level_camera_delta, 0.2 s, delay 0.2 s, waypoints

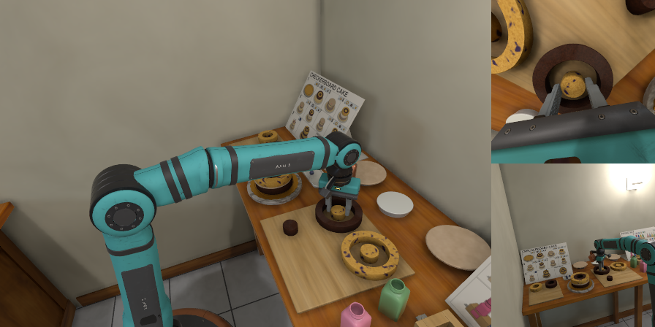R 191 660 644, 0 100 0, -89 0 46, 46. Base. Camera 702, -9 56 82, 99 16 0

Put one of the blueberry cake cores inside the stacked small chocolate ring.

R500490500500500501498 B501500500
